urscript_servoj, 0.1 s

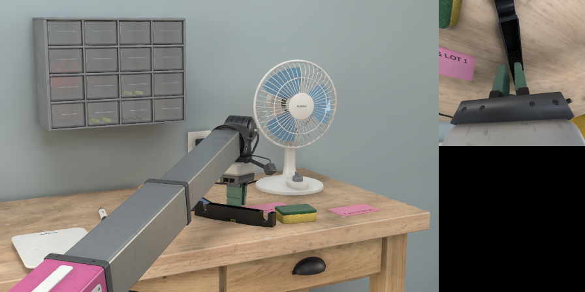R joints 1 100 302 321 1 -105 -82, 1070 -19 933, -9 2 -100, -98 16 9, 13. Camera -470 -500 1373, 93 32 -18, 32 -95 0
servoj([0.0199, 1.7405, 0.302, 0.321, 0.0168, -1.8309, -1.4240])
rq_move(219)

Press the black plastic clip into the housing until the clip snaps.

servoj([0.0214, 1.7296, 0.307, 0.327, 0.0270, -1.8897, -1.4225])
